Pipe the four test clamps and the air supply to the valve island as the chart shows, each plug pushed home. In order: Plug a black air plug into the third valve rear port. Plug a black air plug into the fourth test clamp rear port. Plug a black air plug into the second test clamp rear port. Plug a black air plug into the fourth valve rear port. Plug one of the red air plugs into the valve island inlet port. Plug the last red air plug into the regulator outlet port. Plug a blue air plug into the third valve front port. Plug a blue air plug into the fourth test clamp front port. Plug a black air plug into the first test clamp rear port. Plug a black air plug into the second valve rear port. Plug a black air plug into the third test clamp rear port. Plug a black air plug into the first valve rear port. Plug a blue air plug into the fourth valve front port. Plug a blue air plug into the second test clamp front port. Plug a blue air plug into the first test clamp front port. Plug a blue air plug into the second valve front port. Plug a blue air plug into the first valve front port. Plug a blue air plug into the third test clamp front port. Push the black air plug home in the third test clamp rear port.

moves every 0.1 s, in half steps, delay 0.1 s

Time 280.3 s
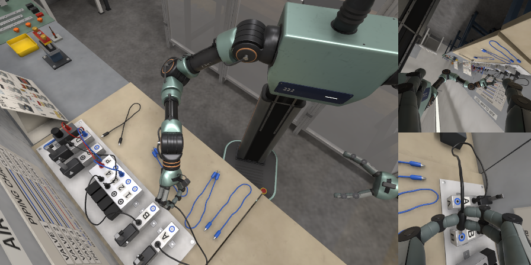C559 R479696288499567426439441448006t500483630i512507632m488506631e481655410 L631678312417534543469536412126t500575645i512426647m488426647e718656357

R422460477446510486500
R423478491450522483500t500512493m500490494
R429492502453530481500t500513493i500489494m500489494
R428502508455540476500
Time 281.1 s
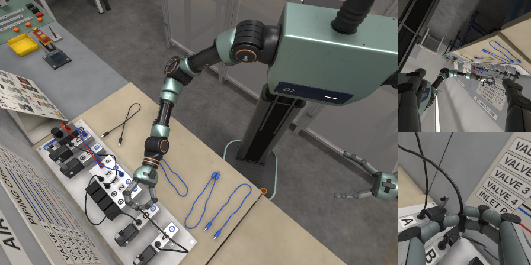C559 R449690285473511404417446517005t500483630i512506632m488506632e484657414 L631678312417535543469536412126t500575645i512426647m488426647e718656357

R446524525467550478500t500516490i500487491m500486491
R445526529469554478500
R445530531472556481500t500517490i500486491m500485491
R446534535476558482500
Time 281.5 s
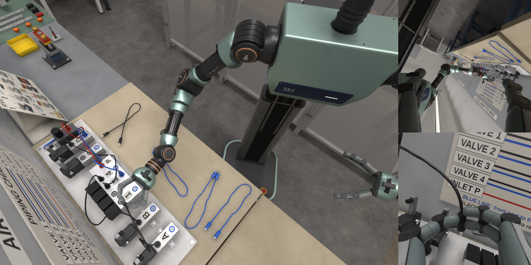C559 R437695290441497419424467557005t500484630i512506632m488506632e495669409 L631678312417535543469536412126t500575645i512426647m488426647e718656357

R446536537482558481500t500518489i500485490m500484490
R445540539486560480500t500519488i500485489
R448540539491560483500
R456538537497554484500t500520487i500484489m500482489
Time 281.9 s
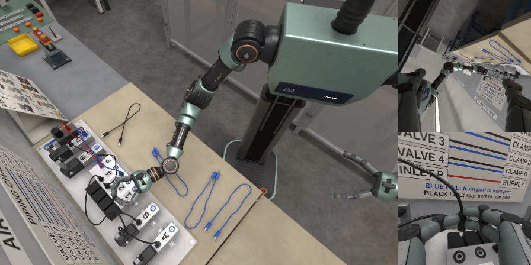C559 R424703299413499451452485586005t500484630i512506632m488507632e504676398 L631678312417535543469536412126t500575645i512426647m488426647e718656357

R464536534499548486500
R469532530501542485500t500521486i500483488m500482488
R476524523504534489500
R487512515m500481487
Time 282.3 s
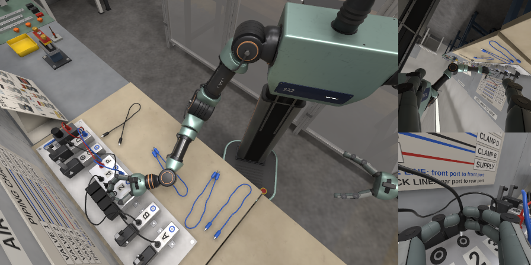C559 R417711306402508482481488597005t500484631i512506633m488506633e507677384 L631678312417535543469536412126t500575645i512426647m488426647e718656357

R497504505502506498500t500518489i500485490m500484490
Rt500517489i500486490
hold
hold
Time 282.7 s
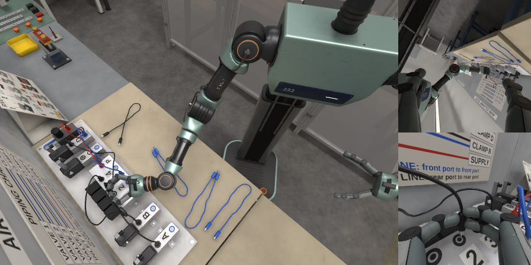C559 R416713307401510487486487598005t500484631i512506633m488506633e507677380 L631678312417534543469536412126t500575645i512426647m488426647e718656357

R498498502
hold
hold
hold
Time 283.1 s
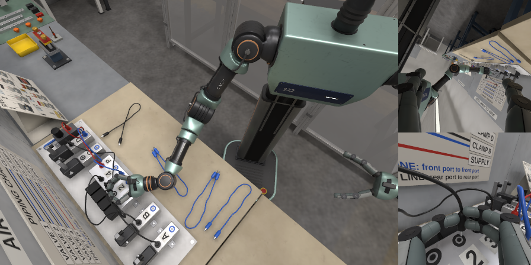C559 R416713307401510487486487598005t500484631i512506633m488506633e507677380 L631678312417534543469536412126t500575645i512426647m488426647e718656357

hold
R500498502496500501500
R502500502493500504500
R502502502491500506500
R502502502493500505500
R502502502493500505500
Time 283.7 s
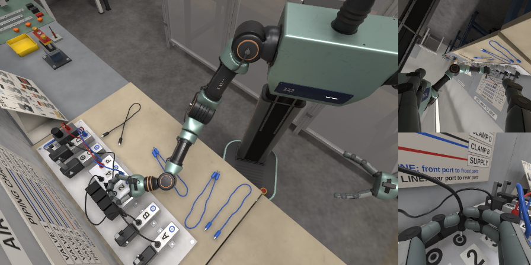C559 R416713307401507487486490599005t500484631i512506633m488506633e507677380 L631678312417535543469536412126t500575645i512426647m488426647e718656357

R502502502491500506500
R502504502
R500506502
R500508502498502500500
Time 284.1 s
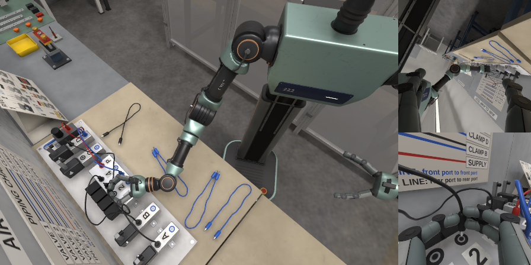C559 R416714307401503487487495599005t500484631i512506633m488506633e508677378 L631678312417535543469536412126t500575645i512426647m488426647e718656357

R500508502
R500508502500500500500
R500510502
R500510502t500518489
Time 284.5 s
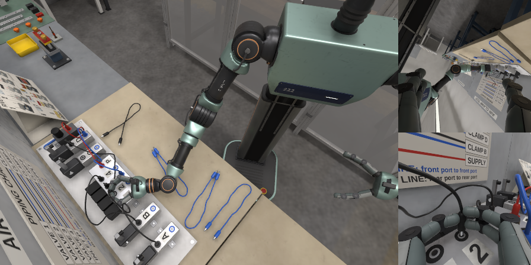C559 R416716307401503488487495599005t500484631i512506633m488507633e508676376 L631678312417535543469536412126t500575645i512426647m488426647e718656357

R498512502t500519487i500484488m500482488
R498514502t500521485i500482487m500481487
R498500500500500500500t500522484i500482486m500480486
R498498502
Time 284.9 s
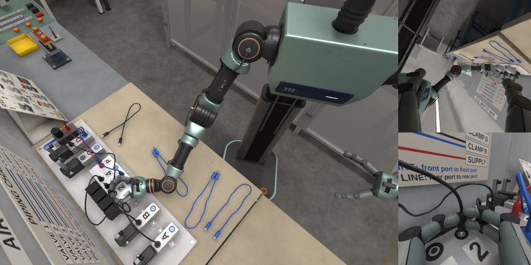C559 R416717307401502487487495599005t500484631i512506633m488507632e508676374 L632678312417534543469536412126t500575645i512426647m488426647e718656357

hold
R498496502
hold
hold
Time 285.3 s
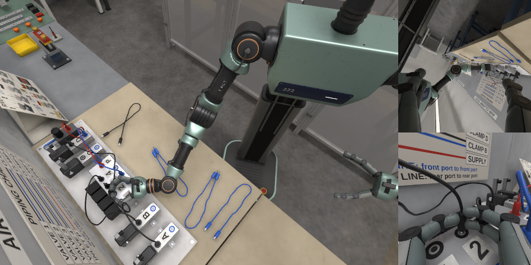C559 R416717307401502487487495599005t500484631i512505633m488507632e509676375 L631678312417535543469536412126t500575645i512426647m488426647e718656357

hold
R498500502
R498504502
R500508502500500498500
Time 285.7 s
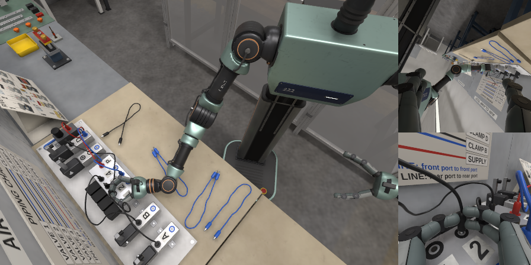C559 R416717307401502487487495599005t500484631i512506633m488507632e509676375 L631678312417534543469536412126t500575645i512426647m488426647e718656357

R503512504
R505518503
R505522503
R496500501500500498500
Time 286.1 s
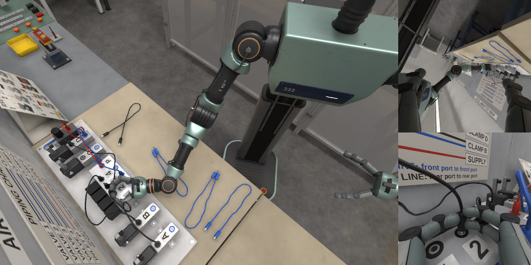C559 R417717307401502487487495599005t500484631i512506633m488507632e509676374 L632678312417534543469536412126t500575645i512426647m488426647e718656357

hold
hold
R496498503500500500500
hold
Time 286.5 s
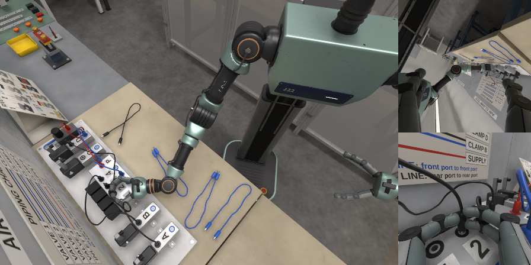C559 R417717307401503487487495599005t500484631i512505633m488507632e509676374 L632678312417534543469536412126t500575645i512426647m488426647e718656356

hold
R498500502
R502500502t500522485i500482487m500481487
Rt500516490i500489491m500488491
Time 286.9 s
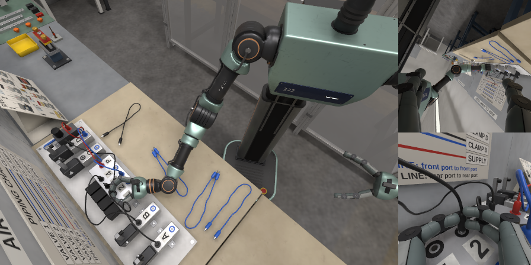C559 R417717307401502487487495599005t500484631i512505633m488507632e509676374 L632678312417534543469536412126t500575645i512426647m488426647e718656357

Rt500504497i500504496m500502496
Rt500496499i500513498m500512498
Rt500494499i500514498m500513498
Rt500493500i500514500m500512500
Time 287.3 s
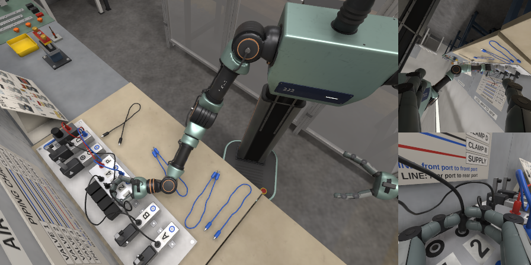C559 R417717307401502487487495599008t500484629i512510630m488510630e509676374 L631678312417534543469536412126t500575645i512426647m488426647e718656357

Rm500505500
Rt500499500i500506500
hold
Rt500501500
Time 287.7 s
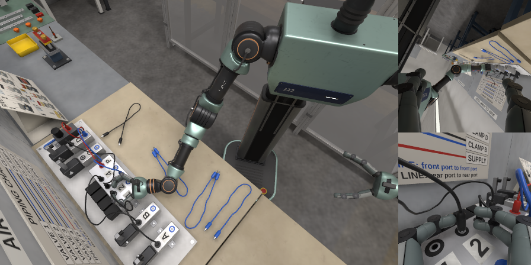C559 R417717307401503487487495599026t500478629i512523630m488521630e509676374 L631678312417535543469536412126t500575645i512426647m488426647e718656357

Ri500500501
hold
Ri500498500
Ri500498500
Ri500498500
Ri500498500
R498498500501500496500i500500501
R491500496504500487500t500504498i500497499m500497499
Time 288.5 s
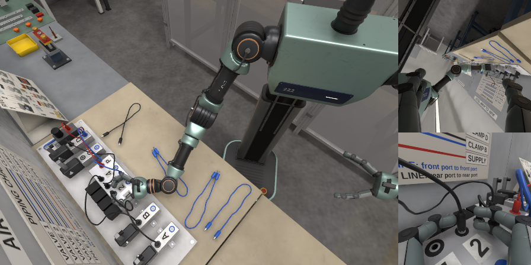C559 R417717307401503487487495599025t500479629i512521630m488520630e509676374 L631678312417535543469536412126t500575645i512426647m488426647e718656357

R489502494503500485500t500502500i500497500m500498500
Rt500504498i500496498m500497499
Rt500500501i500499501m500499501
Rt500503499i500497499m500497499
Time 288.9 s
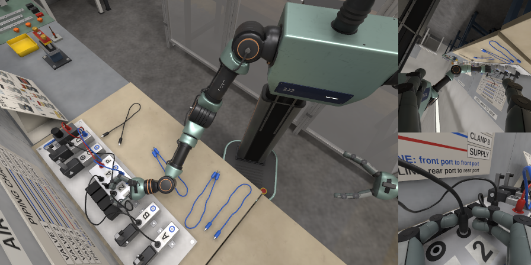C559 R415718306401510488487494599020t500481629i512518630m488518630e508676375 L631678312417535543469536412126t500575645i512426647m488426647e718656357

Rt500506497i500494498m500494498
Rt500503501i500496501m500496501
Rt500497502i500497502m500497502
Ri500497502m500502502
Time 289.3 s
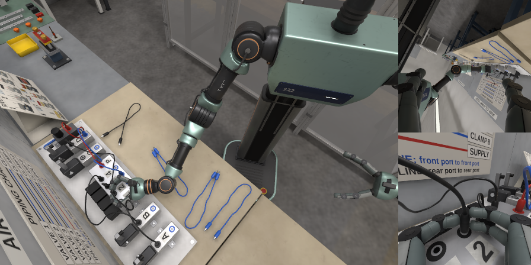C559 R415718306401510488487494599012t500485627i512514629m488514629e508676375 L631678312417534543469536412126t500575645i512426647m488426647e718656357

Ri500496500m500502500
Ri500495500
Ri500495500
Ri500495500
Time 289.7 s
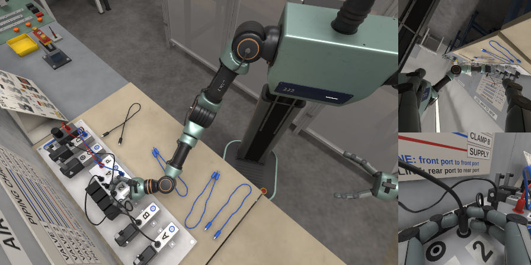C559 R415718306401510488487494599015t500481630i512511631m488515631e508676375 L631678312417535543469536412126t500575645i512426647m488426647e718656357

Rt500506498i500498498m500497499
R500498500t500512494i500494495m500492496
Ri500494495m500492496
R502498502t500509496i500493497m500494498
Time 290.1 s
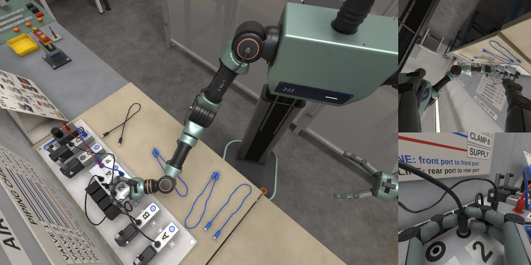C559 R415718306401510488487494599009t500484629i512509630m488513629e508676375 L631678312417535543469536412126t500575645i512426647m488426647e718656357

R505498505t500510495i500492496m500494497
Rt500512494i500490495m500492497
Rt500514491i500488493m500490495
Rt500516490i500486492m500488494
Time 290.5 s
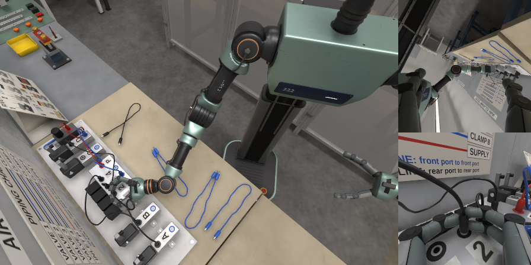C559 R415718306401510488487494599007t500486629i512509630m488512629e508676375 L631678312417535543469536412126t500575645i512426647m488426647e718656357

Rt500517488i500485491m500487493
Rt500518488i500484491m500486493
R503500504
R500504502
R500508500
R502512500
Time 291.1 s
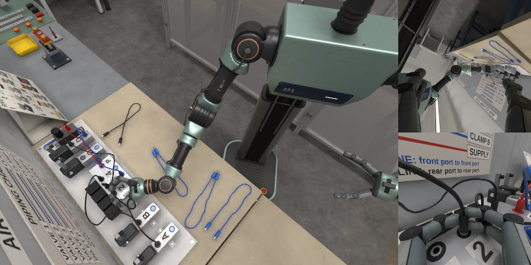C559 R415718306401510488487494599006t500486629i512508630m488511629e508676375 L631678312417535543469536412126t500575645i512426647m488426647e718656357

R502516502
R505520503
R507524503
R509528504
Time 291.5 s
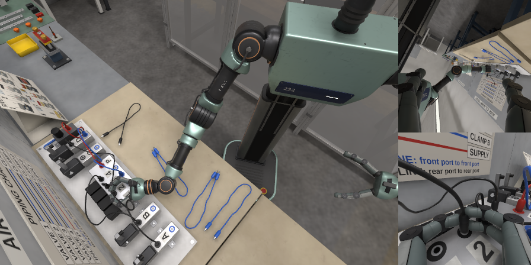C559 R415718306401509488487495599006t500487629i512508630m488511630e508675373 L632678312417534543469536412126t500575645i512426647m488426647e718656357

R509534504
R511538504
R513542506t500519487i500483489m500485491
R513546506
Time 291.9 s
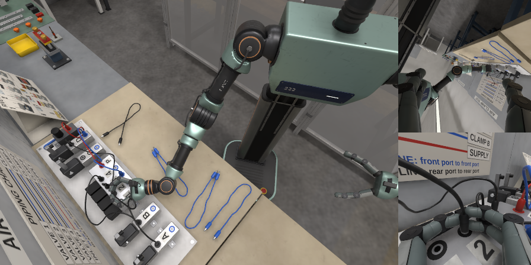C559 R416718305401508488487495599006t500487629i512508631m488511630e508675372 L632678312417534543469536412126t500575645i512426647m488426647e718656357

R513550506
R494506499500500498500
R494504501501500496500
hold
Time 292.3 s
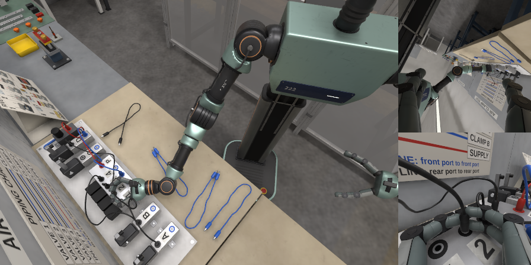C559 R416718305401509488487495599006t500487629i512509631m488512630e508675372 L632678313417534543469536412126t500575645i512426647m488426647e718657357

L498498500
hold
R500506502
hold
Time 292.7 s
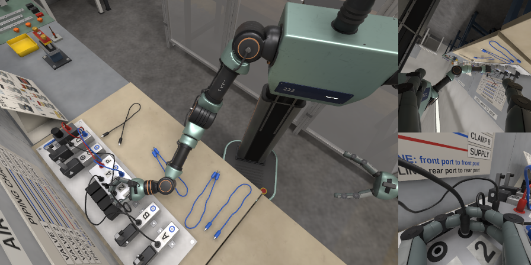C559 R415718305401510488487494599005t500488628i512509631m488512630e508676373 L632678312417534543469536412126t500575645i512426647m488426647e718656357

hold
hold
hold
R501508504500500498500
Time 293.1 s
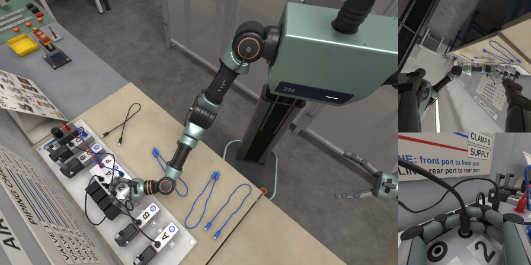C559 R415718305401510488487494599005t500488628i512509631m488512630e508675373 L632678312417534543469536412126t500575645i512426647m488426647e718656357

R499512506
R500516508
R502520508
R504524507
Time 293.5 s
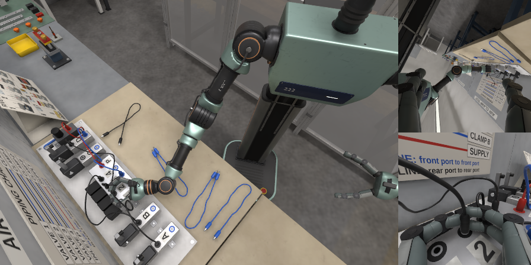C559 R415719305401510488487495599005t500488628i512509631m488512630e508675373 L632678312417534543469536412126t500575645i512426647m488426647e718656357

R505528507
R507532507
R507536507
R510540508
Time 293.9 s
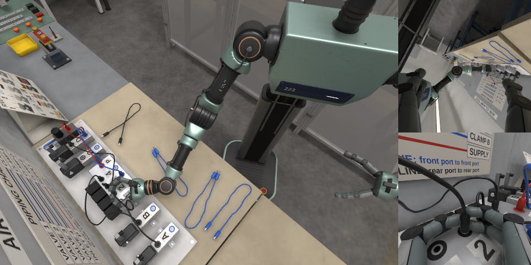C559 R415719305401509488487495599005t500488628i512509632m488512630e508675372 L632678312417534543469536412126t500575645i512426647m488426647e718656357

R512544508
R514542508
R516546509
R516550509
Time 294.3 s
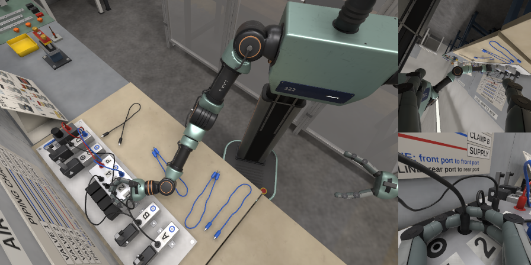C559 R415720305401508488487495599006t500488628i512509632m488512630e508675371 L632678312417534543469536412126t500575645i512426647m488426647e718656357

R518554509
R520558510
R493508497500500500500
L491500496
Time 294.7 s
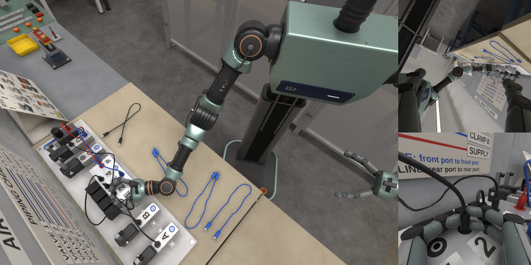C559 R415720305401508488487496599006t500488628i512510632m488512630e508674369 L633678313417534543469536412126t500575645i512426647m488426647e718657357

hold
Rt500516490i500481488
R500508500500500500500
hold
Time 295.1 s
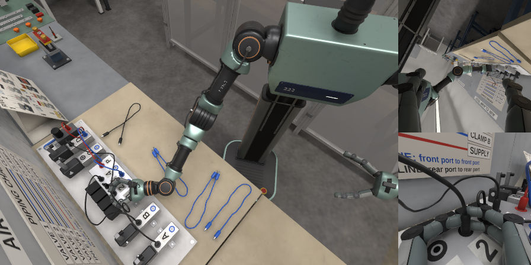C559 R415720305401508488488495599005t500489627i512509632m488513630e508675370 L632678312417534543469536412126t500575645i512426647m488426647e718656357

hold
hold
hold
R498502500
hold
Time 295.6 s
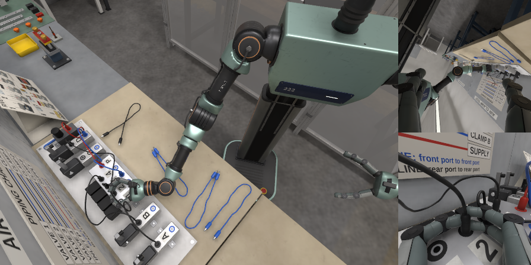C559 R415720305401508488488495599005t500489627i512509632m488513630e508675370 L632678312417534543469536412126t500575645i512426647m488426647e718656357

hold
hold
R498500502500500500500
hold
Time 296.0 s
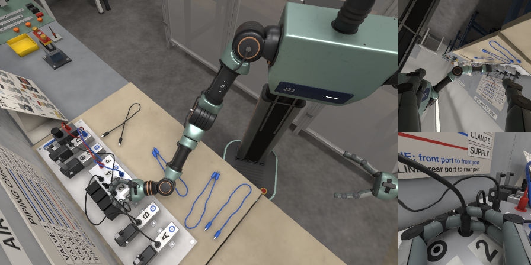C559 R415720305401509488488495599005t500489627i512509632m488513630e508675371 L632678312417534543469536412126t500575645i512426647m488426647e718656357

hold
hold
R498500502
hold
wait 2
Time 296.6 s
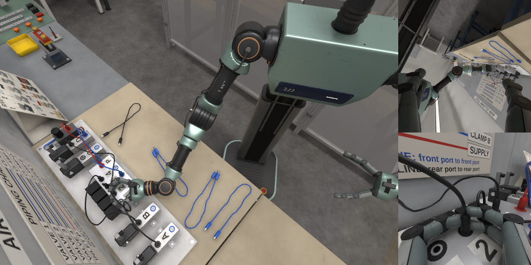C559 R415720305401509488488495599005t500489627i512509632m488513630e508675372 L632678312417534543469536412126t500575645i512426647m488426647e718656357

hold
Rt500515491i500483489m500485492
Rt500506496i500493493m500493496
Rt500495501i500505497m500503499
Rt500490503i500511499m500507501
Rt500490503i500511499m500508501
R500498502i500510500m500507502
Rt500498500m500505501
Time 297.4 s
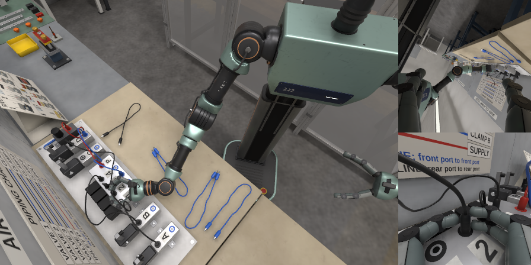C559 R415720305401509488488495599020t500481629i512517630m488518630e508675371 L632678312417535543469536412126t500575645i512426647m488426647e718656357

Ri500504500
Rm500499500
Ri500501500
Ri500500501
Ri500499501
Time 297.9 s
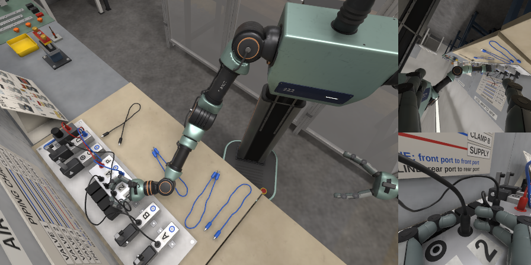C559 R415720305401509488488495599026t500478629i512523631m488520631e508675372 L632678312417535543469536412126t500575645i512426647m488426647e718656357

Ri500498501
R511500502i500498500
R529502504i500498500
R552498506
R575484510498500500500
R590468511
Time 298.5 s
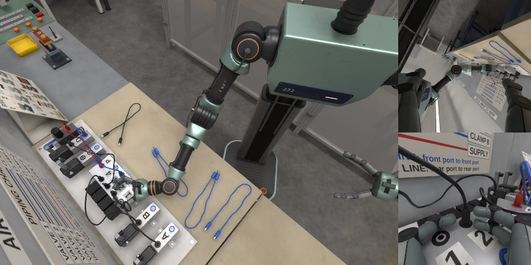C559 R420720306401509488488495599025t500478629i512521631m488520631e511677375 L631678312417535543469536412126t500575645i512426647m488426647e718656357

R596458514
R596450514497498505500
R591442515492498510500
R580434515485498517500
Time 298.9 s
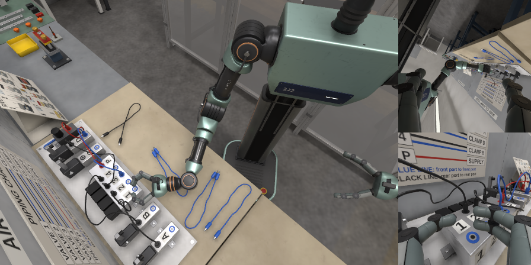C559 R440712308401508487487496599025t500478629i512520631m488520631e521683387 L632678312417534543469536412126t500575645i512426647m488426647e718656357

R570424515479498527500
R558418515479496537500
R546418515483494550500
R529430513493490558500
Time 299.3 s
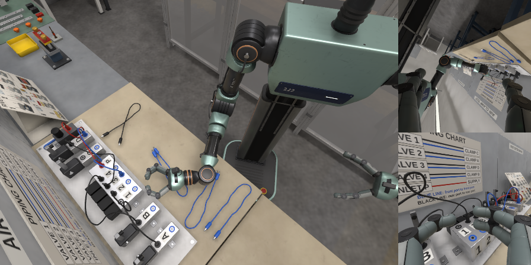C559 R455696311402490486485506599025t500478629i512520631m488520631e532685395 L632678312417534543469536412126t500575645i512426647m488426647e718656357

R514442511502486563500
R502456510510482561500
R496464509516478560500
R491472508521476557500
